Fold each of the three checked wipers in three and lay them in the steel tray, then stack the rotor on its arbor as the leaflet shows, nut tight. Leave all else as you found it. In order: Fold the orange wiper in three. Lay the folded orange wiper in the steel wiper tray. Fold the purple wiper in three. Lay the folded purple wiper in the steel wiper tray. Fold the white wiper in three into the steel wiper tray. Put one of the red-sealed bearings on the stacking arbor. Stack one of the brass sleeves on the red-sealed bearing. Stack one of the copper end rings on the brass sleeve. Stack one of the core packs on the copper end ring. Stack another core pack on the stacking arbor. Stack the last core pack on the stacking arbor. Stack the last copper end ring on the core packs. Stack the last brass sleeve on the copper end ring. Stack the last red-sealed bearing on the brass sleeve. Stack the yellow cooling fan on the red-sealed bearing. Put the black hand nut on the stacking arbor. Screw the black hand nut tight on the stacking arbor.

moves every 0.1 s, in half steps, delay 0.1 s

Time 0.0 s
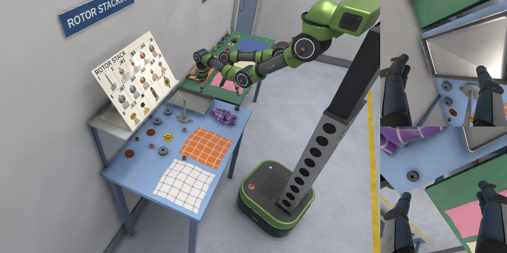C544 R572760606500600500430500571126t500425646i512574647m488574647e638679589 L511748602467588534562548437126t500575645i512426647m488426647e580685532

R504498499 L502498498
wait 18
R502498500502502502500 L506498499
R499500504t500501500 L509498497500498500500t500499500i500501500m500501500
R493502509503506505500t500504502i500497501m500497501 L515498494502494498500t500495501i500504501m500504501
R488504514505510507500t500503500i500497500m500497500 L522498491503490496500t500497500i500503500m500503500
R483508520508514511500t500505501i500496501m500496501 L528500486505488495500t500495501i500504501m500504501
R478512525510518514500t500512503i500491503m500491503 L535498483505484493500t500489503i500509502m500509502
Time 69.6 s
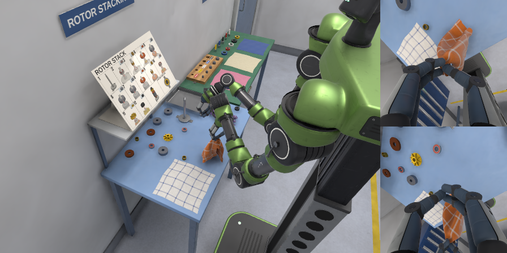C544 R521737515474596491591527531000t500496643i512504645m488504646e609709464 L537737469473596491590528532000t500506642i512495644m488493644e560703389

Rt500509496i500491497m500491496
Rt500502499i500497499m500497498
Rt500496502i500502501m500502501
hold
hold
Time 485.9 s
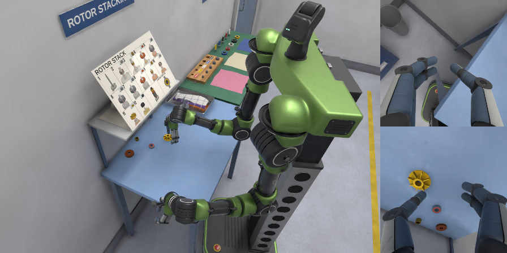C544 R475771498492600495543499410069t500457645i512543647m488542646e572737486 L471762375453588504486488598024t500521646i512480647m488480646e579737380

R442524430503498492500t500501500
R438524434505498493500i500499500m500499500
R433524439505498493500
R432522445505498495500
R431518453503498494500t500501500
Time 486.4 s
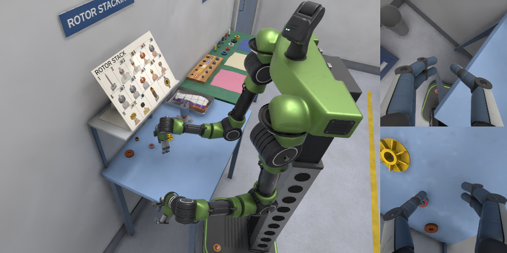C544 R463776485498600498544499410067t500458645i512542647m488542646e558735483 L471762375453588504486488598024t500521646i512480647m488480646e579737380

R427514460503500496500i500499500m500499500
R424510468
R417506477
R411504484t500501500
R408504492500502502500i500499500m500499500
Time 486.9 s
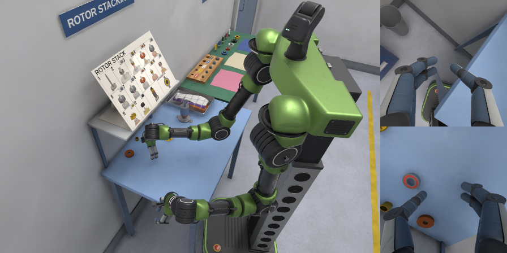C544 R447779477501600500544500410066t500458645i512541647m488541646e541729479 L471762375453588504486488598024t500521646i512480647m488480646e579737380

R409504500
R410502506
R413502511500502500500t500501500
R417502513i500499500m500499500
R425502516500502502500
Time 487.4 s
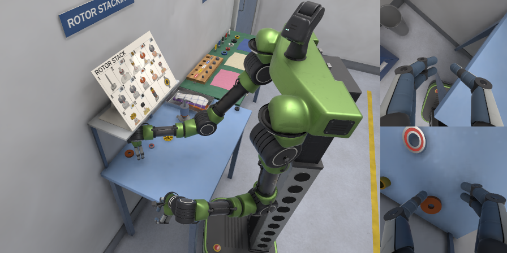C544 R429780477501600500543500410064t500459645i512541647m488541646e523719477 L471762375453588504486488598024t500521646i512480647m488480646e579737380

R436500518500502502500
R449498516500502502500
R464498513
R476498508
R489498506
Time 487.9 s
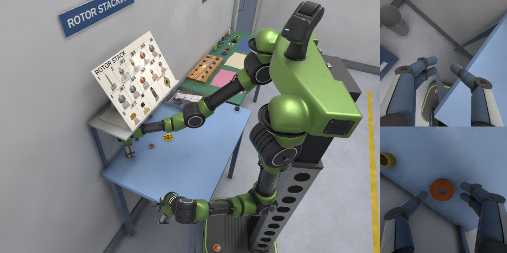C544 R417781480501600500542500409063t500460645i512540647m488540647e508705476 L471762375453588504486488598024t500521646i512480647m488480646e579737380

hold
hold
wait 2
R502500500
R504504501
R504506501
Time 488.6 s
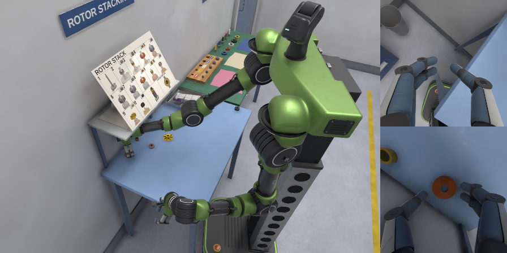C544 R415781481500600500542500409063t500460645i512540647m488540647e506703476 L471762375453588504486488598024t500521646i512480647m488480646e579737380

R504508501
R504510501
R504510501
R504510501
R504506501
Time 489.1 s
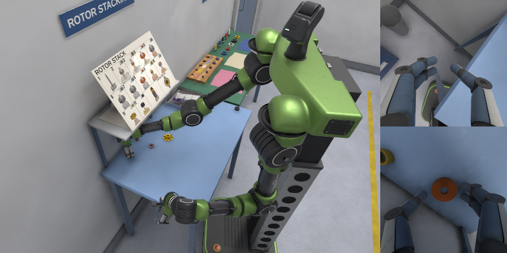C544 R416783481500600500542500409063t500460645i512540647m488540647e505702476 L471762375453588504486488598024t500521646i512480647m488480646e579737380

R504504501
hold
hold
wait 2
R502500500
Rt500502500i500498500m500498500
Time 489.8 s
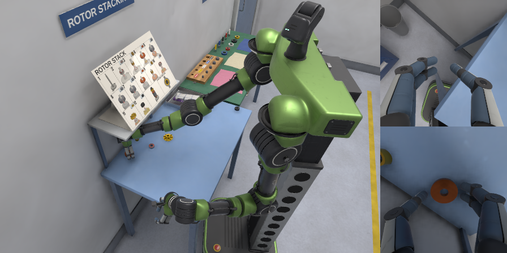C544 R416784481500600500542500409063t500460645i512540647m488540647e505701476 L471762375453588504486488598024t500521646i512480647m488480646e579737380

Rt500507500i500495500m500495500
R504502501t500512498i500491499m500491499
Rt500513498i500489499m500490499
Rt500498500i500499500m500500501
Rt500493502m500503501
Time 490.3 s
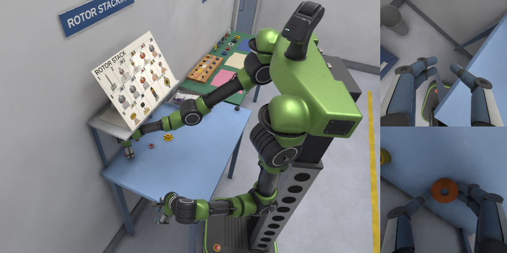C544 R416784480500600500542500409047t500469644i512534646m488533646e504701476 L471762375453588504486488598024t500521646i512480647m488480646e579737380

hold
Rt500496501m500504501
Rt500503500i500498500m500498500
Rt500507499i500495500m500495500
Rt500511498i500493499m500492499
Rt500508498
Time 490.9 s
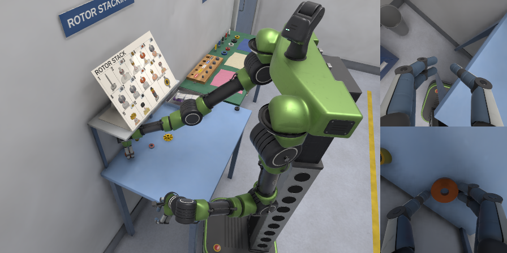C544 R416784480500600500542500409051t500466646i512534646m488534647e504701476 L471762375453588504486488598024t500521646i512480647m488480646e579737380

R504500503t500507498i500494499m500494499
Rt500504499i500496499m500496499
R504500503t500509498i500492499m500493499
Rt500514497i500487498m500488498
hold
R504502501t500516496i500485497m500486497
hold
Ri500485497
R504500503
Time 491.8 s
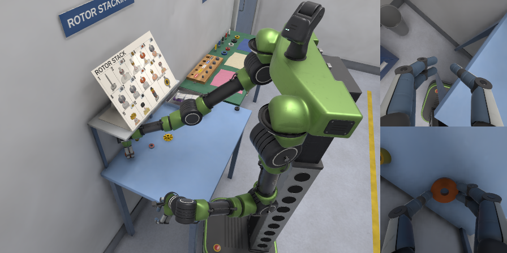C544 R416784480500600500542500409045t500470645i512532646m488531646e504701476 L471762375453588504486488598024t500521646i512480647m488480646e579737380

hold
hold
hold
R504502501
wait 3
R506500503
R506498503
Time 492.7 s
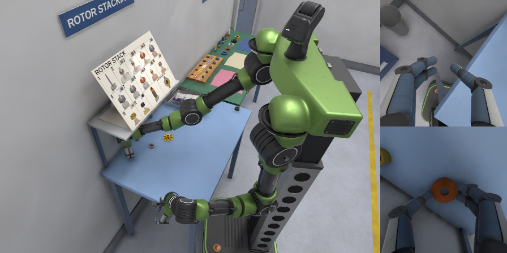C544 R416784480500600500542500409045t500470645i512532646m488531646e504700476 L471762375453588504486488598024t500521646i512480647m488480646e579737380

R508496501
R508494501
R506492501
R506490501
R506488501
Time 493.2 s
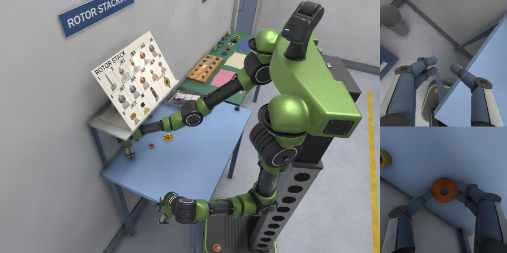C544 R416784481500600500542500409044t500470645i512532646m488530646e506703476 L471762375453588504486488598024t500521646i512480647m488480646e579737380

R508490501t500515496i500486497m500486497
R508488501
R506486501
R506484501t500516496i500488498
R508486501
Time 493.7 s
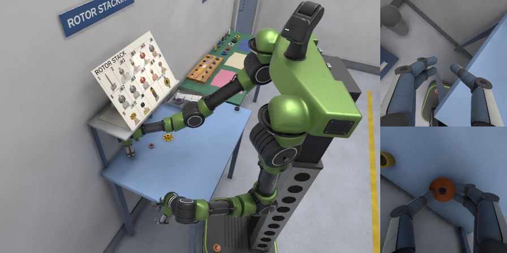C544 R417782481500600500542500409036t500474644i512528646m488526646e508705476 L471762375453588504486488598024t500521646i512480647m488480646e579737380

hold
R504492501
hold
R502496500
hold
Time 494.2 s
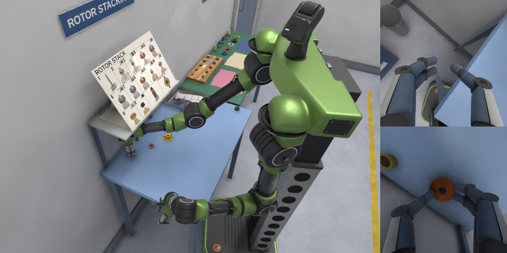C544 R418780481500600500542500409036t500474645i512528646m488526646e509706477 L471762375453588504486488598024t500521646i512480647m488480646e579737380

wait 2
R506498499
R510498498502500502500
R517498495
R522496491504500503500
R526496490506500503500
R532496489507498505500
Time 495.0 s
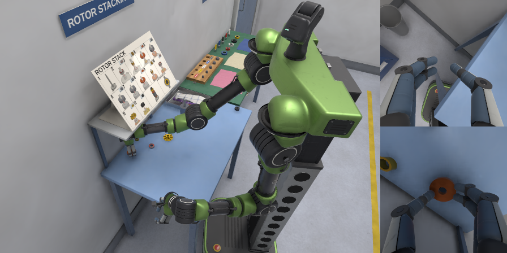C544 R419781480499600501542501409036t500474645i512528646m488526646e512709476 L471762375453588504486488598024t500521646i512480647m488480646e579737380

R538496490509498506500
R546496489509498506500
R551496488511498508500
R557496487511496508500
R563496488511496508500
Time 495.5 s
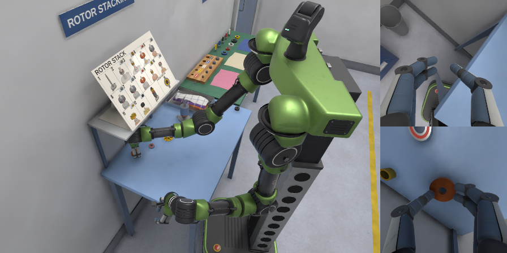C544 R427780478495600507543508410036t500474645i512528646m488526646e521718475 L471762375453588504486488598024t500521646i512480647m488480646e579737380

R571494489
R576492492
R580490496502498500500
R581490501
R578488506
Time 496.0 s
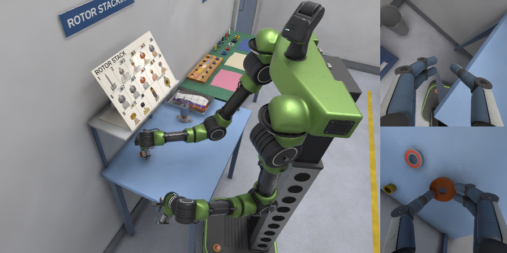C544 R440779476492599511544514411036t500474645i512529646m488526646e536727476 L471762375453588504486488598024t500521646i512480647m488480646e579737380

R575486514500498500500
R570484519
R567484527
R563482534500498498500
R562480542
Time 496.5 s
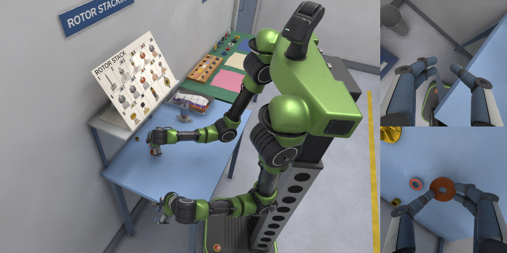C544 R455777478491599511545514412036t500474645i512529646m488526646e551733479 L471762375453588504486488598024t500521646i512480647m488480646e579737380

R559478548
R559476550
R556474553500498500500t500516494m500490498
R556472555
R552470557
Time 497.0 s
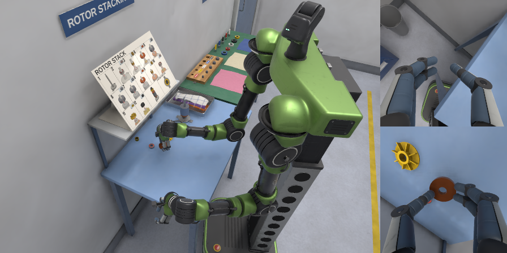C544 R466772488492599511546514412036t500474645i512529646m488526646e562736483 L471762375453588504486488598024t500521646i512480647m488480646e579737380

R548470556
R546470556
R544470557
R542468557502498500500
R541468559
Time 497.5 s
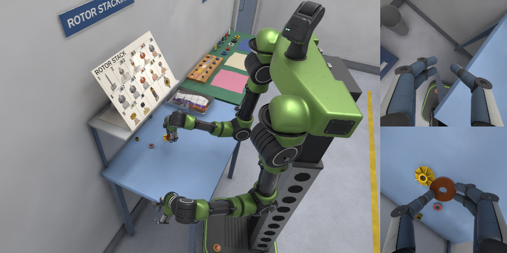C544 R476767499491599511547514413037t500474644i512529646m488527646e572737486 L471762375453588504486488598024t500521646i512480647m488480646e579737380

R539466559
R539466559
R539464559
R539464559500498500500
R540462557
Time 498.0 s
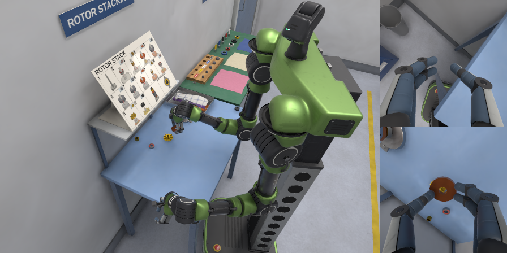C544 R483760511491599511547514413037t500474644i512529646m488527646e578737487 L471762375453588504486488598024t500521646i512480647m488480646e579737380

R540462555
R542460553
R543458551
R545456552
R543454549500498500500
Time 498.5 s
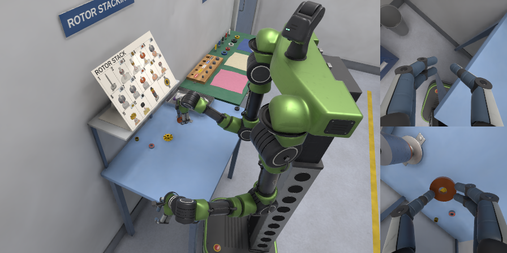C544 R491753523491599511548514413037t500474644i512529646m488527646e581737486 L471762376453588504486488598024t500521646i512480647m488480646e579737380

R543454549
R543454549
R541456551502498500500
R539456551
R532458556
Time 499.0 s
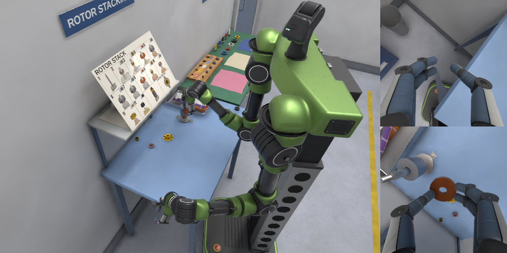C544 R499744533491599511549514414037t500474644i512529646m488527646e581737485 L471762376453588504486488598024t500521646i512480647m488480646e579737380

R525458561
R516462565
R506464568
R495474560
R486484550
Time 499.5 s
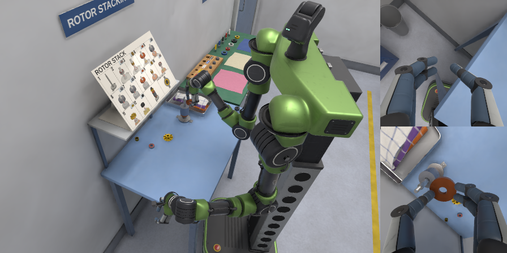C544 R503737545491599511550514414037t500474644i512529646m488527646e575737488 L471762376453588504486488598024t500521646i512480647m488480646e579737380

R480492539
R477494533
R475496529
R474498524
R477500519
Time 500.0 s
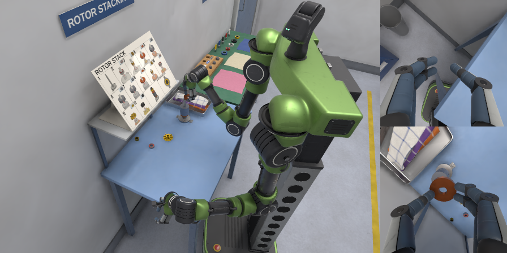C544 R499735554491599511550514414037t500474644i512529646m488527646e568736494 L471762376453588504486488598024t500521646i512480647m488480646e579737380

R479498515
R484498510
hold
R496498501
hold
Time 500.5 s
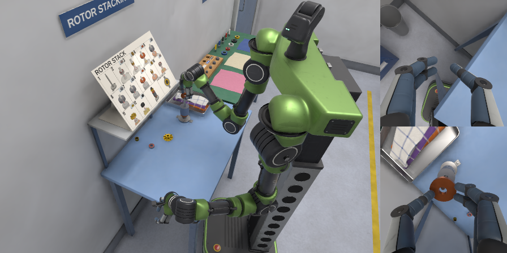C544 R495735557491599511549514414037t500474644i512529646m488527646e564736496 L471762376453588504486488598024t500521646i512480647m488480646e579737380

hold
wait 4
R502500500498500498500
R502504502
R502506502496500497500
R502510500
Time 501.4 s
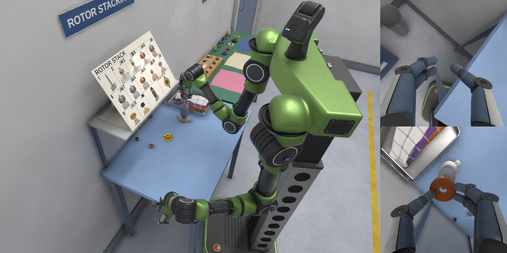C544 R494735557491599511550513414037t500474644i512529646m488527646e563736497 L471762376453588504486488598024t500521646i512480647m488480646e579737380

R502510500
R502512498500500500500
R502510498
R502510498
R502510500
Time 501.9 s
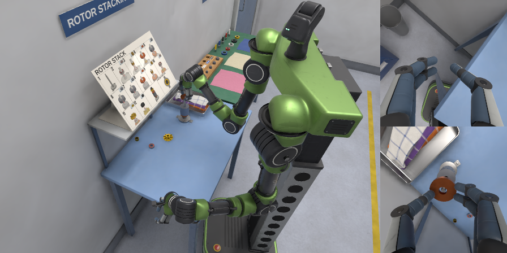C544 R495738557492599509550512414037t500474644i512529646m488527646e564736496 L471762376453588504486488598024t500521646i512480647m488480646e579737380

R502510500
R502510498
R502510498
R502510498
R502512498
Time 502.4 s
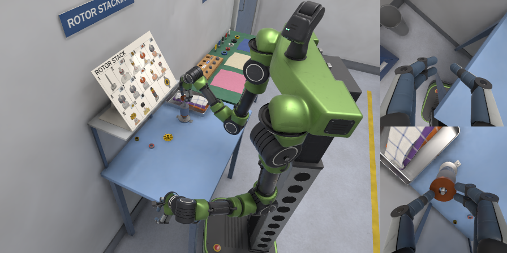C544 R494740557492599510550512414037t500474644i512529646m488527646e565736495 L471762376453588504486488598024t500521646i512480647m488480646e579737380

R502512498
R502512498
R502510500
R502510500
R502510500
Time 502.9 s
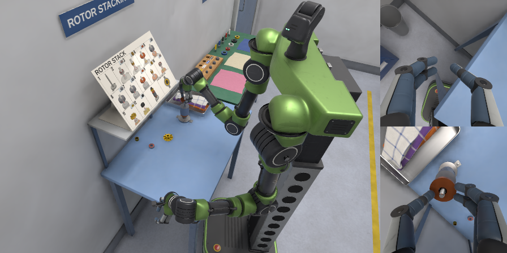C544 R494743557492599510550512414037t500474644i512529646m488527646e567736494 L471762376453588504486488598024t500521646i512480647m488480646e579737380

R502510500
R502512500
R502512500
R502512500
R502512500
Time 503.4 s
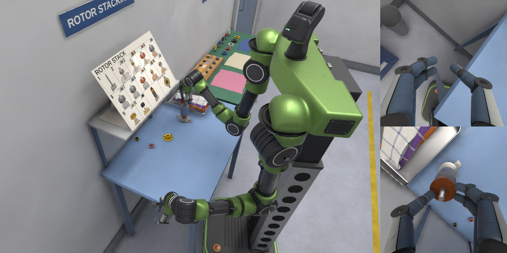C544 R494746557492599510550512414037t500474644i512529647m488527646e568737494 L471762376453588504486488598024t500521646i512480647m488480646e579737380

R502512498
R502510498
R502510500
R502510500
R502510500
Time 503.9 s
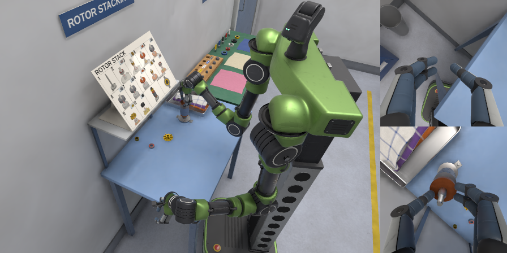C544 R494749557492599510550512414037t500474644i512529647m488527646e569737493 L471762376453588504486488598024t500521646i512480647m488480646e579737380

R502510500
R502512500
R502512500
R502512498
R504510499
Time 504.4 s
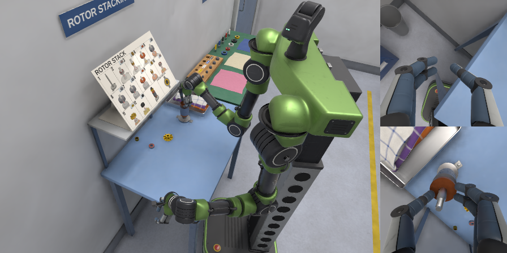C544 R494751557492599510550512414037t500474644i512529647m488527646e570737492 L471762376453588504486488598024t500521646i512480647m488480646e579737380

R504510499
R502510500
R502510500
R502508500
hold
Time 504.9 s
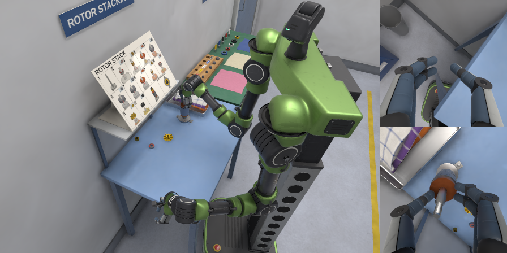C544 R494754557492599510550512414037t500474644i512529647m488527646e571737491 L471762376453588504486488598024t500521646i512480647m488480646e579737380

R502504500
hold
R502504500
hold
R502504500
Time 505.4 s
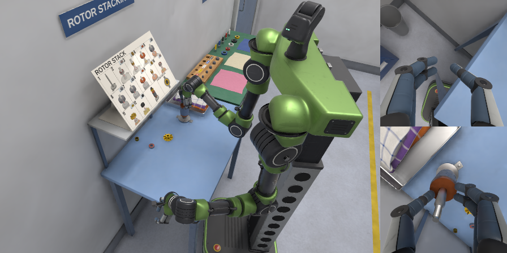C544 R494755557492599510550512414037t500474644i512529647m488527646e572737491 L471762376453588504486488598024t500521646i512480647m488480646e579737380

hold
R502498500
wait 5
Rt500511497i500491498m500493499
Rt500503500i500498500m500498500
Rt500499500i500501500m500501500
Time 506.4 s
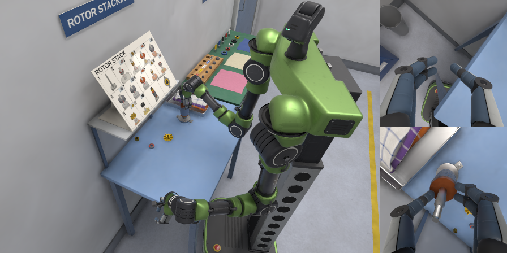C544 R494755557492599510550512414037t500474644i512530647m488528647e572737491 L471762375453588504486488598024t500521646i512480647m488480646e579737380

Rt500497500i500502500m500502500
Ri500502500m500502500
hold
Rt500495500i500504500m500505500
R502498498t500494501
R502496498t500493501i500505500m500505500
R502494498t500493501i500504500m500506500
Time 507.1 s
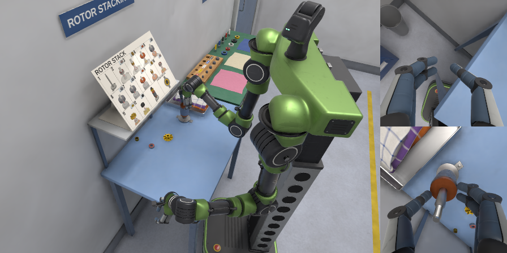C544 R494755557492599510550512414049t500467645i512535647m488533647e572737491 L471762376453588504486488598024t500521646i512480647m488480646e579737380

R502492498t500494500i500504500m500505500
R502490500t500495500i500503500m500505500
R502490500
R506492501
R510494504t500499500i500501500
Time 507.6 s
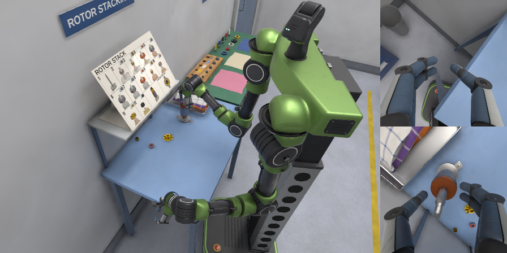C544 R494753557492599510550512414062t500460645i512539647m488539647e571737491 L471762376453588504486488598024t500521646i512480647m488480646e579737380

R517494507t500499500i500501500m500501500
R522492512i500502500
R530490515t500499500m500501500
R530490515i500501500
R524492512
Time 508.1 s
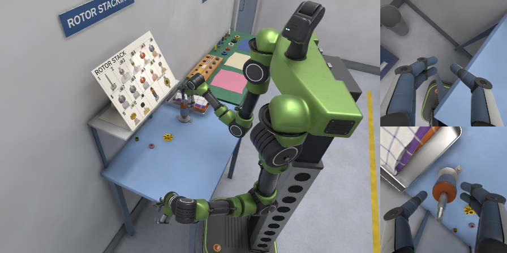C544 R498752559492599510550512414064t500459645i512541647m488540647e572737491 L471762376453588504486488598024t500521646i512480647m488480646e579737380

hold
hold
hold
hold
R508498499498506502500
R516498501496512501500
